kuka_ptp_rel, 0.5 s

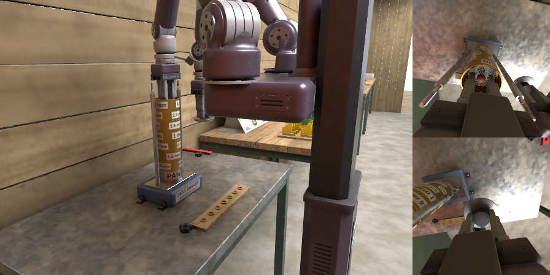R joints -6 33 5 136 1 6 6, 331 -158 1025, -1 0 -100, -1 -100 0, 36. L joints -31 35 -3 118 0 30 31, 377 -1 1083, -1 0 -100, -1 -100 0, 28. Torso joints 853. Base. Camera -226 785 1210, 49 -84 -24, -87 -50 -2

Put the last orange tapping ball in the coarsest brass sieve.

R: PTP_REL {A1 -3.35, A2 -5.43, A3 2.55, A4 1.22, A5 -0.41, A6 1.67, A7 3.77}
R: GRIP(24.2)
L: PTP_REL {A1 -0.11, A2 -11.37, A3 -0.13, A4 12.04, A5 0.07, A6 -0.56, A7 0.05}
SET_torso({t1 1.3})
